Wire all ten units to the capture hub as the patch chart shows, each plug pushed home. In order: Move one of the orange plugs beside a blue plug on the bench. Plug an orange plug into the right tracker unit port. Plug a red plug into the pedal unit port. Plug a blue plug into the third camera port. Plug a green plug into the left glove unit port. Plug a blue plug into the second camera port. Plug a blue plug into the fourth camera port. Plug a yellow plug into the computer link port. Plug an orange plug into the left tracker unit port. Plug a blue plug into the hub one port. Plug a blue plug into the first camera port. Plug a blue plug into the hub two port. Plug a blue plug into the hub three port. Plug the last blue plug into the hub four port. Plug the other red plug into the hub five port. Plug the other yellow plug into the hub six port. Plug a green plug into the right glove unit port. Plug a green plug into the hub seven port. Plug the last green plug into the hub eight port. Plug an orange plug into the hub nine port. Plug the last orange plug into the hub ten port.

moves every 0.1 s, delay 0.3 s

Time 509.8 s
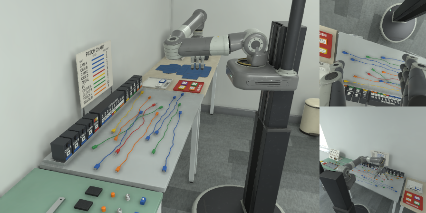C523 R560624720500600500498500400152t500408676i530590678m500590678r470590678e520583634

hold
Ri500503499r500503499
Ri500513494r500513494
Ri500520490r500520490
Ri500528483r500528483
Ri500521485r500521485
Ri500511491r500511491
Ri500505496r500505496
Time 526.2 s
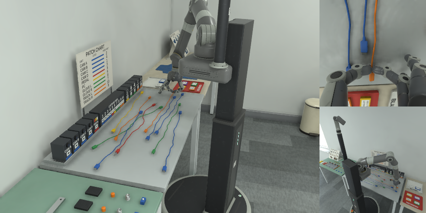C523 R529699782492599507404490527000t500486658i530595676m500508660r470595676e564542744

hold
hold
hold
hold
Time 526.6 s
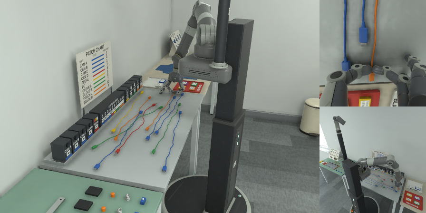C523 R530702786491599508404489527000t500486658i530595676m500508660r470595676e567546745

hold
Rt500502498i500507497m500496497r500508497
Rt500497499i500513493m500504499r500517491
Rt500493501i500525484m500509500r500522487
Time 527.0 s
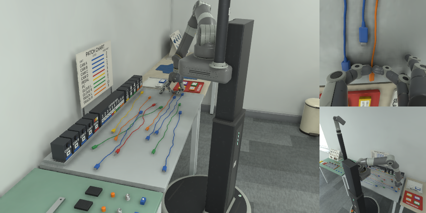C523 R530702786490599508404489527000t500486658i530595676m500508660r470595676e567546745

Rt500493501i500516490m500510501
Ri500513490m500507501r500514489
Rt500498500i500508493
R500500500i500507494r500506495
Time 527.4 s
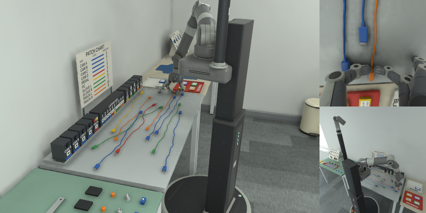C523 R529702786491599508404489527011t500481658i530616664m500515660r470616664e566546745

Ri500503498
Ri500502499
hold
hold
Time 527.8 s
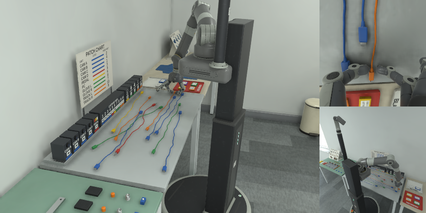C523 R530702786491599508404490527016t500479658i530624657m500518660r470625657e566546745

R500498500
R500489500
R499478499
R496468495500500499500
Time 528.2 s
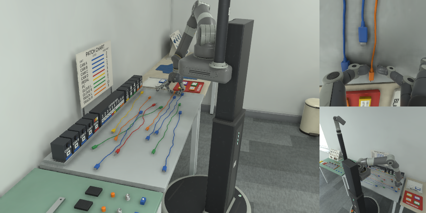C523 R530702786492599508404490527016t500479658i530625657m500518660r470625657e566546745

R492463488501500496500
R484464478502500493500
R476468468502500491500
R471477462502500489500e443471474
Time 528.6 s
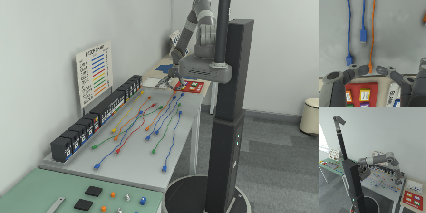C523 R528689783494599509404492527016t500479658i530625657m500518660r470625657e563533741

R470488460503500488500e446484477
R472503461503500488500e444498480
R474516465502500490500e442511482
R482527475501500493500e449521487
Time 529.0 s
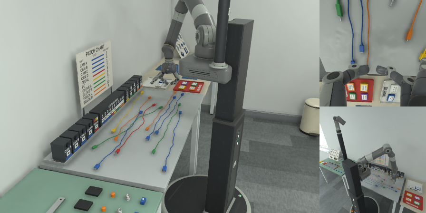C523 R517678767508599514404504527016t500479658i530625657m500519660r470625657e540520730

R491532488501499496500e464526495
R498528496
R500521500
R499516500
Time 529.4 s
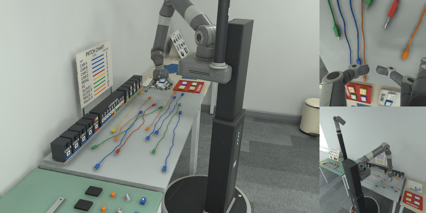C523 R509689756519597516405514527016t500479658i530625657m500519660r470625657e519528724

R501513499
R507507498
R514501497
R518499495
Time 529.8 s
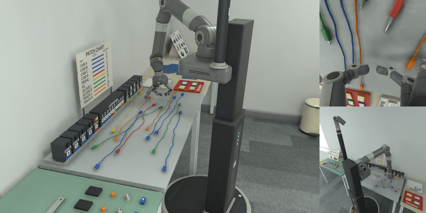C523 R509697756519597516405514527016t500479658i530625657m500519660r470625657e515535725

R519499494
R517500495
R512499497
R505490498
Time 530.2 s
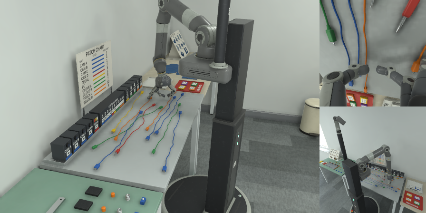C523 R516697754519597516405514527016t500479658i530625657m500519660r470625657e513534724

R497479500500501501500
R480478502499506504500
R464484504499511508500
R458490505499513510500
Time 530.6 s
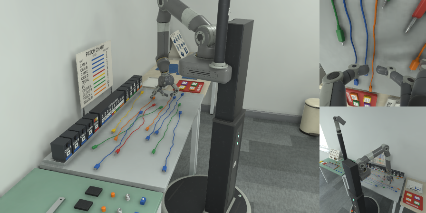C523 R518693754518597516405513527016t500479658i530625657m500519660r470625657e514529722

R459495504499512510500
R467497502499510509500
R475498502500507507500
R483499502500504505500
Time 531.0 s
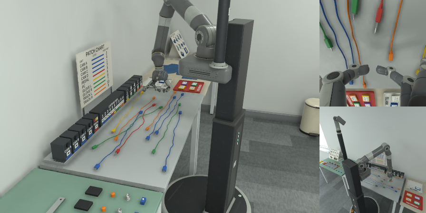C523 R501687755507599513410501544016t500479658i530625657m500519660r470625657e522526725

R489499501500503503500
R495499500
R498500500
R499500500500500501500
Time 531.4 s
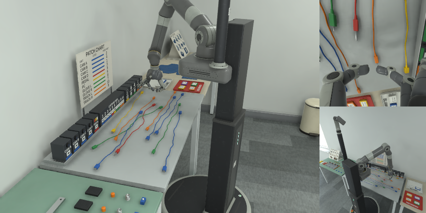C523 R493687756501599512414495551016t500479658i530625657m500519660r470625657e522527726

R500500500
hold
hold
R497509498500492500500
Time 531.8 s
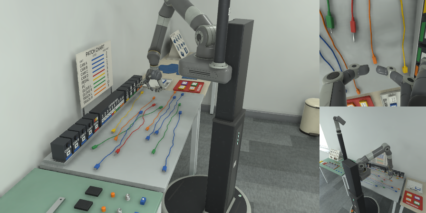C523 R492687756500599512415494552016t500479658i530625657m500519660r470625657e522527726

R494519496500484500500e495516506
R493527495500482500500
R494530497500485500500
R497524498500492500500
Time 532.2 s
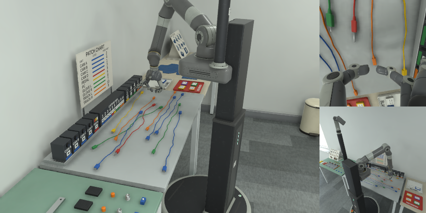C523 R491691755499599512409494541016t500479658i530625657m500519660r470625657e521530727

R500515500
R501508501
R500505502
hold
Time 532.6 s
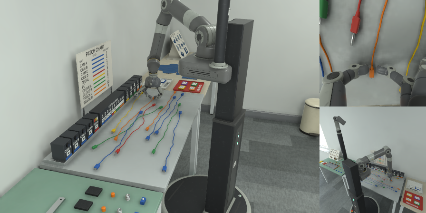C523 R489702754497599511404494527016t500479658i530625657m500519660r470625657e517539729

hold
hold
R501501500t500504500m500495500
Rt500505500
